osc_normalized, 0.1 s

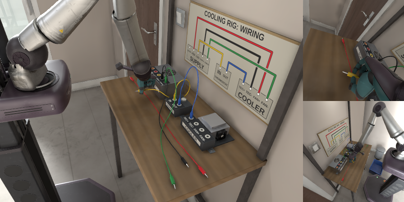R 461 162 55, -4 3 -100, 46 89 1, 0, tips 17 35 106, 19 56 108, 7 44 63, -10 41 57, -22 41 51. Base. Camera 269 -743 660, 20 79 -58, 97 -25 0

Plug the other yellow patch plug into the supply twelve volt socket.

[0.018, 0.010, 0.083, -0.048, -0.092, 0.001, 1.00, 0.000, 0.000, 0.000, 0.000, 0.000, 0.000, 0.000, 0.000, 0.000, 0.000, 0.000, 0.000, 0.000, 0.000, 0.000, 0.000, 0.000, 0.000]
